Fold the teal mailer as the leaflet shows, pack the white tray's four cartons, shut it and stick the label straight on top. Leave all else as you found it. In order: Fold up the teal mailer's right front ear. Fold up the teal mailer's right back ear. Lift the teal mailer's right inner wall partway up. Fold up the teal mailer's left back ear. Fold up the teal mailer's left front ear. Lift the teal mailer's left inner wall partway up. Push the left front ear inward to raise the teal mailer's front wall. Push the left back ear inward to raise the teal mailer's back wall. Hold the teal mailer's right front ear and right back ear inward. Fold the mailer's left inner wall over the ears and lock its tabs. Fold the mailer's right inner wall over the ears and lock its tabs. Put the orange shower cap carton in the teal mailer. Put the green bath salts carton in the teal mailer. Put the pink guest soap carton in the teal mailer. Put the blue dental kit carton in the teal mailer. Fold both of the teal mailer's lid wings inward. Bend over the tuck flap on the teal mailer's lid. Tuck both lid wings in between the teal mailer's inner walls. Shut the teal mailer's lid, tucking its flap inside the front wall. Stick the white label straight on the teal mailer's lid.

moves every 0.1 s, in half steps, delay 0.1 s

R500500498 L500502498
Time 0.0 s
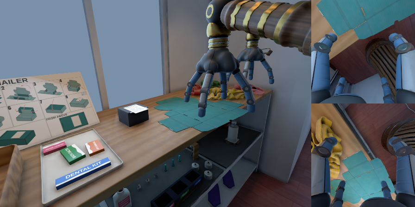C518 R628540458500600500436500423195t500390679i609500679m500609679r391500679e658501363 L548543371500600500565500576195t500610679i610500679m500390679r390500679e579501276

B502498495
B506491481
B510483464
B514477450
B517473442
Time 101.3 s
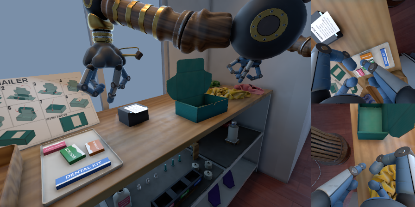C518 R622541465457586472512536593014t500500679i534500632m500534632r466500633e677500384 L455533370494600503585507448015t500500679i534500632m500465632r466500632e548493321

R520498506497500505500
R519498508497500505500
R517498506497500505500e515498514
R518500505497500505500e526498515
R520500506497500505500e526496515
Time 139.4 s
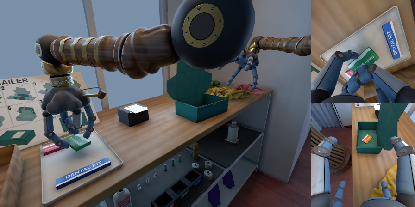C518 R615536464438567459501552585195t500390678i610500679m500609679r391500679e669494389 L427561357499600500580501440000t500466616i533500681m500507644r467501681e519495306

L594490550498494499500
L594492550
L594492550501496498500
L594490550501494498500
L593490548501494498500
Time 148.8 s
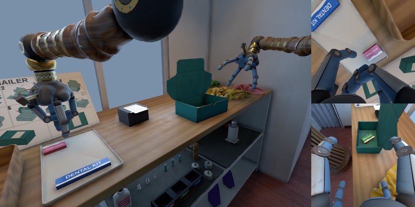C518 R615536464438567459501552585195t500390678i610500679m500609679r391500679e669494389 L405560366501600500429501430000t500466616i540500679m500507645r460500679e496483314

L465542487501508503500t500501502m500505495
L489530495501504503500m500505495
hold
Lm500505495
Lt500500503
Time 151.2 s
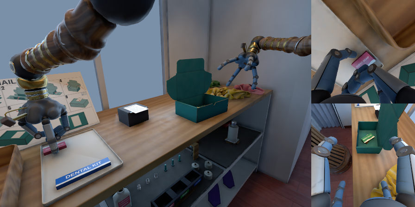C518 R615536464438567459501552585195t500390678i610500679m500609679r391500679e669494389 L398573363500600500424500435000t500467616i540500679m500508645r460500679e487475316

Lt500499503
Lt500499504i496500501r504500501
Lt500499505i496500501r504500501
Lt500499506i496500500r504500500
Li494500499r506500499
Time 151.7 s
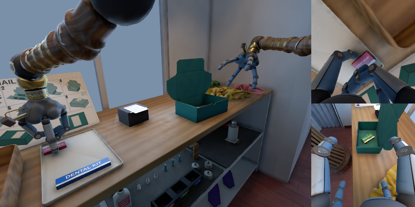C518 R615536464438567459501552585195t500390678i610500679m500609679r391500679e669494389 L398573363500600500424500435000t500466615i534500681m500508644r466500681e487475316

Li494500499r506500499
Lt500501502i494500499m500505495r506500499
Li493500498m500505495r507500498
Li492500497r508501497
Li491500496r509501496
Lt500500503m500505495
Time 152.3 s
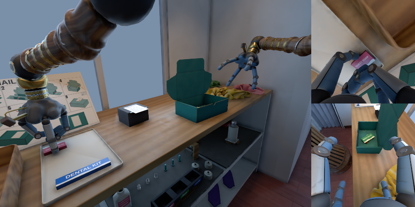C518 R615536464438567459501552585195t500390678i610500679m500609679r391500679e669494389 L398573363500600500424500435000t500467615i530500681m500508644r470500681e487475316

L501502498t500499504
L501506498t500499505
L501508498
hold
hold
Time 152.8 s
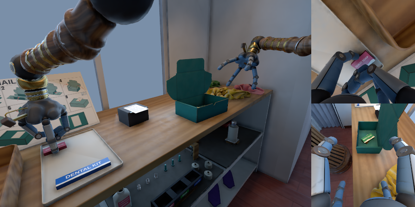C518 R615536464438567459501552585195t500390678i610500679m500609679r391500679e669494389 L398573363500600500424500435000t500466616i530500680m500507645r470500680e486475316

hold
L503504499500498500500
L504484498
L506460499500496500500
L523438505502492501500
L548434515500490500500
L576456523498490499500
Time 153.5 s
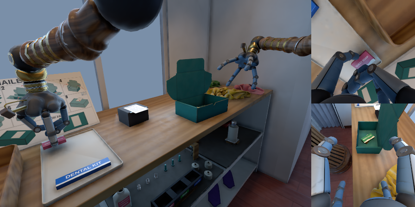C518 R615536464438567459501552585195t500390678i610500679m500609679r391500679e669494389 L400565364500600500427500432000t500466616i530500680m500507645r470501680e491479314

L595480531499492497500
L603492532501492498500
L603494532500492500500
L605494533499494497500
L604492534499494497500
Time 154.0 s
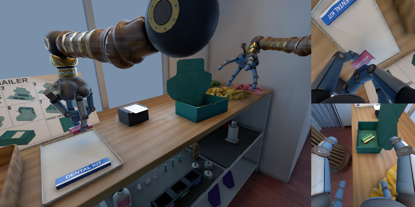C518 R615536464438567459501553585195t500390678i610500679m500609679r391500679e669494389 L425557372499600500433499426000t500466616i530500680m500507645r470501680e510491310

L602494533499494497500
L603494532499494497500
L603494532499492497500
L602492533501492498500
L603492532501494498500
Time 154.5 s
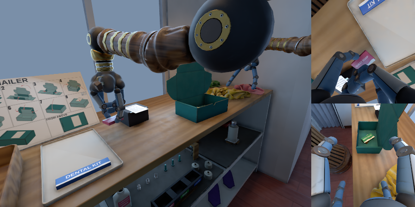C518 R615536464438567459501553585195t500390678i610500679m500609679r391500679e669494389 L454555382499600500438500422000t500466616i530500680m500507645r470501680e526497307

L603494532499494497500
L601494532499494497500
L601492532501494498500
L602492531501494498500
L601492532498494499500
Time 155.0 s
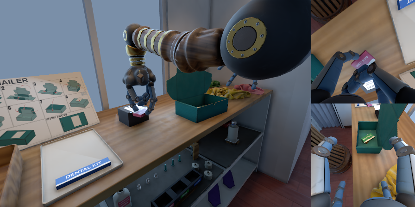C518 R615536464438567459501553585195t500390678i610500679m500609679r391500679e669494389 L483552391499600500443500418000t500466616i530500680m500507645r470501680e537500303

L600494534498492499500
L596494539501492498500
L594496547501490498500
L590496556501488498500
L586498559501488498500
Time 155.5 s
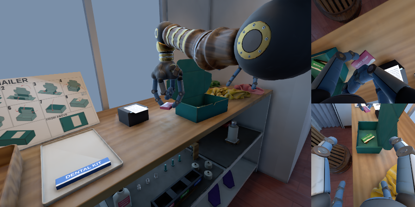C518 R615536464438567459501552585195t500390678i610500679m500609679r391500679e669494389 L511550402499600500450499413000t500466616i530500680m500507645r470501680e542500305

L585498560501488498500
L587498561501488498500
L585498563501488498500
L584500562502488497500
L585506560502490497500
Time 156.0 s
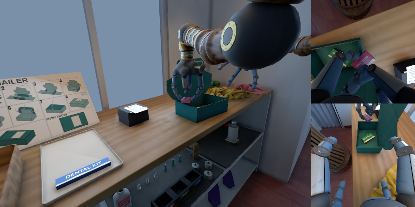C518 R615536464438567459501552585195t500390678i610500679m500609679r391500679e669494389 L535550420499600499461499408000t500466616i530500680m500507645r470501680e542497318

L582518558
L575530554503498499500
L549546534
L523558515
L505562503
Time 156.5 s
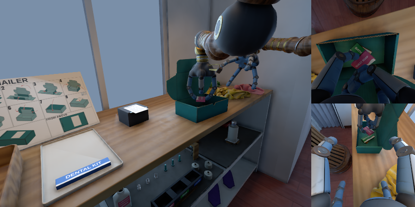C518 R615536464438567459501552585195t500390678i610500679m500609679r391500679e669494389 L556556435499600499466499406000t500466616i530500680m500507645r470501680e544491332

L499556497
L498534496
L498512496
hold
hold
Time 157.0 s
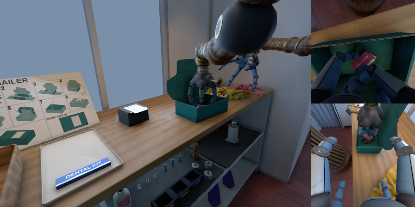C518 R615536464438567459501552585195t500390678i610500679m500609679r391500679e669494389 L557568436500600500466500406000t500466616i530500680m500507645r470501680e545491333

hold
hold
hold
L498500496
hold
hold
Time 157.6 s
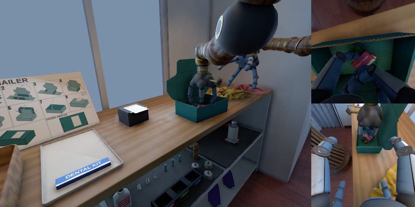C518 R615536464438567459501553585195t500390678i610500679m500609679r391500679e669494389 L556568436500600500466500406000t500466616i530500680m500507645r470501680e545491332

hold
Lt500500504i504500500m500505495r496500500
Lt500500505
Lt500500506
Lt500500505i504500500r496500500
Lt500501502i504500499m500505495r496500499
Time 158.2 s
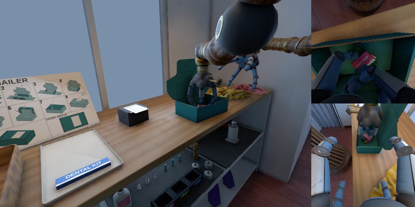C518 R615536464438567459501552585195t500390678i610500679m500609679r391500679e669494389 L556567436500600500466500406000t500466616i534500680m500507645r466501680e545491332

Lm500505495
Lr498499499
hold
Lt500500503m500505495
Lt500499504
Lt500499505
Lt500499506
L499494497
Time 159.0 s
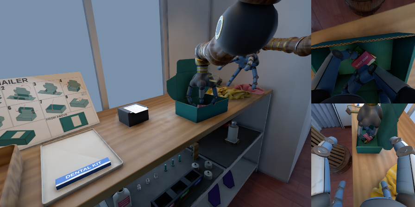C518 R615536464438567459501552585195t500390678i610500679m500609679r391500679e669494389 L556567436500600500466500406000t500466615i537500679m500508644r463500679e545491332

L498462496
L492430490t500501502m500505495
L468430472m500505495
L443448448498502499500
L433470427498506499500
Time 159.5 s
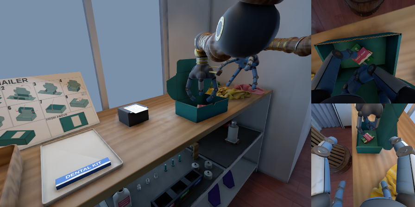C518 R615536464438567459501553585195t500390678i610500679m500609679r391500679e669494389 L553555434500600501466501406000t500467616i537500679m500507645r463500679e544493329

L430488416497508501500t500500503m500505495
L435498410497512501500t500499504
L441502407499516502500t500499505
L444506403499516502500t500499506
L444506403497516501500
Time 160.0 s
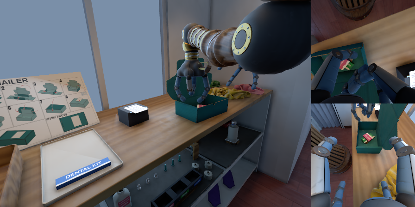C518 R615536464438567459501553585195t500390678i610500679m500609679r391500679e669494389 L536551412501600501456501410000t500466615i537500679m500508644r463500679e545499308

L442504405497518501500
L442504405499518502500t500501502m500505495
L437506406498516503500m500505495
L434508411496514502500
L424510422497512501500
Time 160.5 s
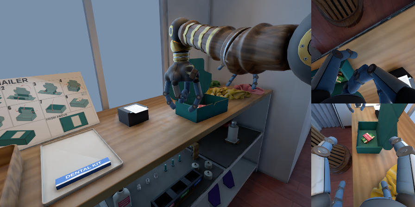C518 R615536464438567459501553585195t500390678i610500679m500609679r391500679e669494389 L520551386500600501442501418000t500467616i537500679m500508645r463500679e552502289

L413512432499512502500t500500503m500505495
L409512438499510502500t500499504
L409512438499510502500t500499505
L411512439499510502500t500499506
L411510439499510502500
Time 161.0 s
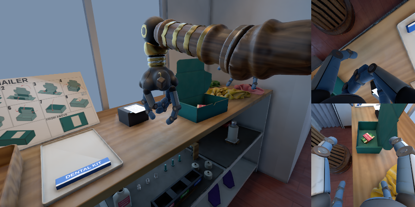C518 R615536464438567459501553585195t500390678i610500679m500609679r391500679e669494389 L496554368501600501433501425000t500466615i537500679m500508644r463500679e554503283

L410510441499510502500
L410512441499510502500t500501502m500505495
L410512441499510502500m500505495
L411510442499508502500
L412510440499508502500m500505495
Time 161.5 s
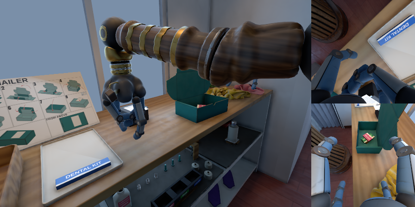C518 R615536464438567459501552585195t500390678i610500679m500609679r391500679e669494389 L471557352501600500426501433000t500467616i537500679m500508645r463500679e549503286

L410510441501510503500t500499503
L410512441501510503500t500499504
L417516444499508502500t500499505
L441532459499506502500t500499506
L467544478
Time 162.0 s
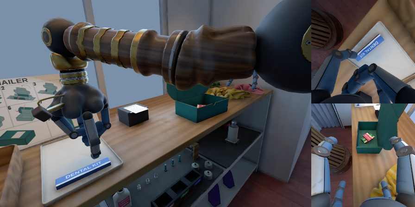C518 R615536464438567459501552585195t500390678i610500679m500609679r391500679e669494389 L446560336501600500420501440000t500466615i537500679m500508644r463500679e539501291

L489532491
Lt500501502m500505495
L503502499m500505495
hold
Lm500505495
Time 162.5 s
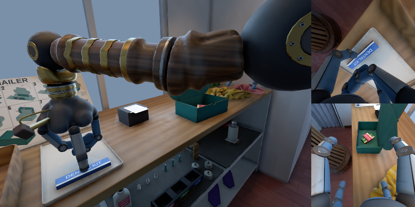C518 R615536464438567459501552585195t500390678i610500679m500609679r391500679e669494389 L441566333500600500420500441000t500467616i537500679m500507645r463500679e537501292

L501502498500502500500t500500503
L501510496t500499504
L501526496t500499505
L502532497500498500500t500499506
L502528497t500500505
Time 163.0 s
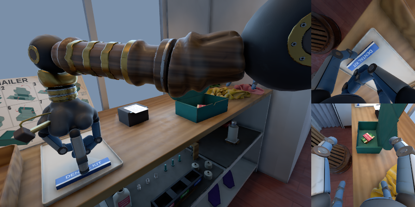C518 R615536464438567459501552585195t500390678i610500679m500609679r391500679e669494389 L441569332500600500419500441000t500466616i537500679m500508644r463500679e537501292

L502520497t500501502m500505495
Lm500505495
hold
Lm500505495
Lt500499503
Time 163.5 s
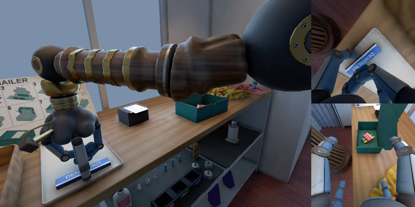C518 R615536464438567459501552585195t500390678i610500679m500609679r391500679e669494389 L442573332500600500420500441000t500467615i537500679m500508644r463500679e537501292

Lt500499504
Lt500499505
Lt500499506
L501502498
hold
Lt500501502m500505495
Lm500505495
Li496500501r504500501
Lm500505495
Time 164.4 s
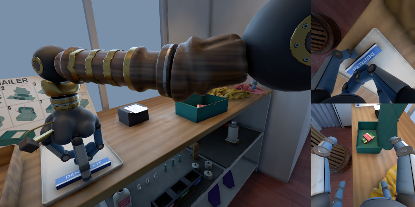C518 R615536464438567459501552585195t500390678i610500679m500609679r391500679e669494389 L442573332500600500420500441000t500467616i537500679m500508645r463500679e537501292

Lt500500503
Lt500499504i496500500r504500500
Lt500499505i496500500r504500500
Lt500499506i496500500r504500500
Li496500500r504500500
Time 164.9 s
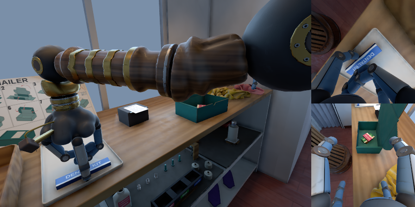C518 R615536464438567459501552585195t500390678i610500679m500609679r391500679e669494389 L442573332500600500420500441000t500466615i531500680m500508644r469500680e537501292

Li496500500r504500500
Lt500501502i496500500m500505495r504500500
Li496500500m500505495r504500500
Li496500500r504500500
Li496500500r504500500
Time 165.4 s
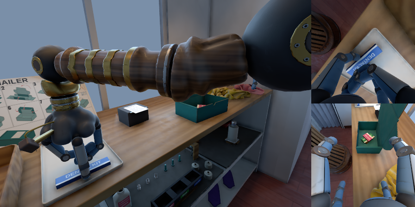C518 R615536464438567459501552585195t500390678i610500679m500609679r391500679e669494389 L442573332500600500420500441000t500467616i526500681m500508645r474500680e537501292

Lt500500503i495500499m500505495r504500500
Lt500499504i494500499r505500499
Lt500499505i494500498
Lt500499506i493500498r506501499
Li492500496r506501498
Li491500496r507501497
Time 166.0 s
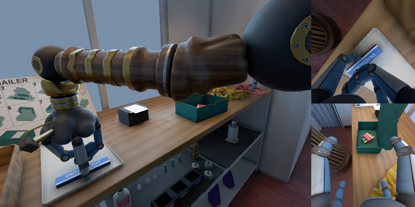C518 R615536464438567459501552585195t500390678i610500679m500609679r391500679e669494389 L442573332500600500420500441000t500466616i523500681m500507645r477500681e537501292

L501506498t500501502m500505495r509501496
L501510498m500505495
L501510498
hold
Lt500499503m500505495r506500497
Lt500499504
R501500498503498499500t500504500i497500500m500497500r503500500 L501504498t500499505
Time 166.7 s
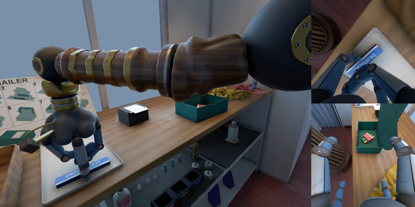C518 R615536464438567459501552585195t500390678i610500679m500609679r391500679e669494389 L442573332500600500420500441000t500467615i522500681m500508644r478500681e537501292

R501500498511492498500t500509500i491500500m500491500r509500500 L501484498t500499506
R503502499519486496500t500512500i488500500m500488500r512500500 L504460501500498500500
R504502501527482496500t500510500i488500500m500489500r511500500 L521440511500494500500i493500497m500505495
R504502501529480495500t500507500i488500500m500489500r511500500 L541434525500492500500
R504502501529480495500t500505500i488500500m500489500r511500500 L565454540500494500500
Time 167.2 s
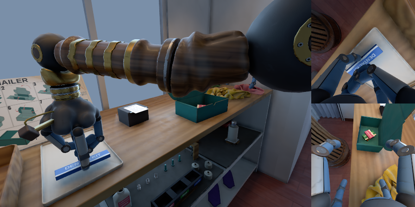C518 R616537465443574463493540591174t500403679i597500679m500597679r403500679e669495388 L444565334500600500421500439000t500466616i522500681m500507645r477500681e539501291

R506502502528480494500t500505500i488500500m500489500r511500500 L585478553501494498500
R506504502529480493500t500507500i488500500m500489500r511500500 L593488558501494498500
R504504501530480494500t500508500i488500500m500489500r512500500 L593490558501494498500
R504502501529480495500t500509500i488500500m500488500r512500500 L593490556499494497500
R504502498528478494500t500509500i488500500m500488500r512500500 L592490557499496497500
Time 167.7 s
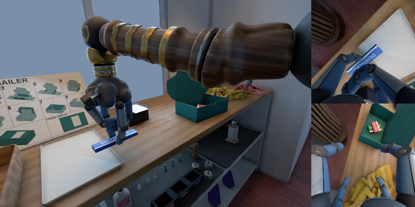C518 R618538466454585476476514596147t500413679i579500679m500580679r420500679e667497382 L466557348499600500425499434000t500465616i522500681m500507645r477500681e549503286

R504504501529480493500t500509500i488500500m500488500r512500500 L592490557501496498500
R504506501529480495500t500509500i488500500m500488500r512500500 L592490557501494498500
R504504498529480495500t500509500i488500500m500488500r512500500 L593490556501494498500
R506504499530480494500t500510500i488500500m500488500r512500500 L591490555501496498500
R506504499529480493500t500512500i488500500m500488500r512500500 L590490556501496498500
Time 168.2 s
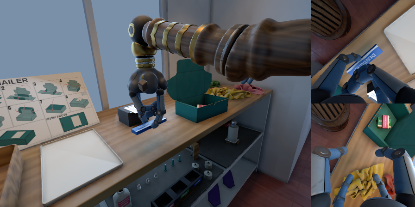C518 R619539467461592493457489589115t500428679i561500679m500562679r438500679e662500373 L492554364499600500429499430000t500466616i522500681m500507645r477500681e554503282

R504504501528480494500t500512500i488500500m500488500r512500500 L589490558501494498500
R504504501529480495500t500512500i488500500m500487500r512500500 L587490561501494498500
R506504499530480494500t500512500i488500500m500487500r513500500 L584492565501494498500
R504504498530480494500t500512500i488500500m500487500r513500500 L573494574501494498500
R504504498528482494500t500512500i487500500m500487500r513500500 L561496585501494498500
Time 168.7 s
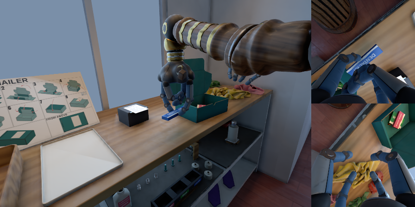C518 R621539468466593512439468572077t500446679i543500679m500543679r456500679e653502360 L517551381499600500433499426000t500465616i522500681m500507645r477500681e553503286

R506506499525484495500t500512500i494500500m500494500r506500500 L555498591501494498500
R504506501519488496500t500512500i494500499m500494499r506500499 L553498594501492498500
R501502498511494498500t500512500i497500500 L553498594502492497500
Rt500506497i487500495m500487495r513500495 L553498594504494498500e469482577
Rt500501500i499500500m500499500r501500500 L554498593503494499500
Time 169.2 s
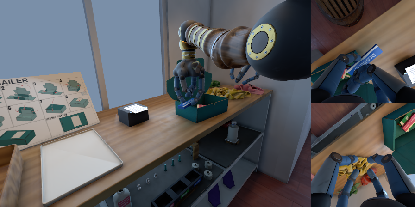C518 R622540469466591526428458556046t500466679i531500679m500531679r469500679e645502350 L533550407500600499438499421000t500465616i522500681m500507645r477500681e546500306

Rt500502499i497500499m500498499r502500499 L554500590501492498500
Rt500512496i487500494m500488494r512500494 L564506585
Rt500500501i503500501m500503501r497500501 L570516572504498498500
Rt500499500i501500500m500500501r500500501 L562534552
Rt500495503i510500504m500509504r491500504 L545550534
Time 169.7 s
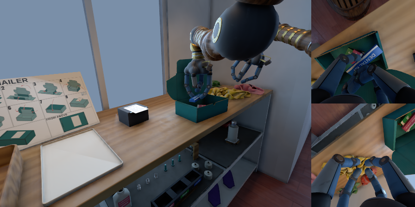C518 R622540469467591526428458556026t500475676i519500675m500520674r479500674e645502350 L550551431499600499442499418000t500465616i522500681m500507645r477500681e542493328

Rm500505502r495500502 L521558516
L503556502
Ri502500501 L498536496
hold
hold
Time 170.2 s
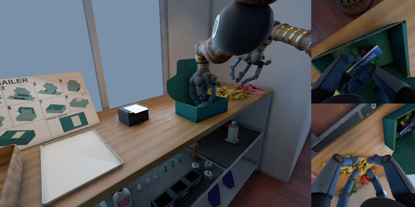C518 R622540469467591526428458556040t500470679i529500678m500529679r471500678e645502350 L557564436500600499442499418000t500465616i522500681m500507645r477500681e543491333

hold
hold
L498500499
hold
L498500499
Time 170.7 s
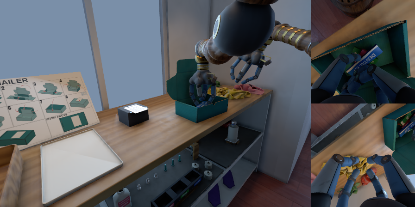C518 R622540469467591526428458556040t500470679i529500679m500529679r471500678e645502350 L557564436500600500442500418000t500466616i522500681m500507645r477500681e543491332

hold
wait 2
Lt500501503i504500500m500505495r496500500
Lt500501504
Li504500500r496500500
Lt500500506i504500500
